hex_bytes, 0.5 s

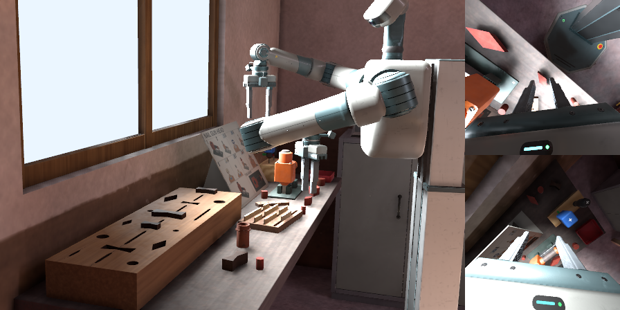R 116 239 2411, 0 100 0, 93 0 38, 73. L 289 468 2047, 0 100 0, 51 0 -86, 38. Base. Camera 528, 0 17 99, 100 -2 0

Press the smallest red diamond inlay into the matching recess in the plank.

8008008008008008006DF7F77FF8FA800800800B30800800800
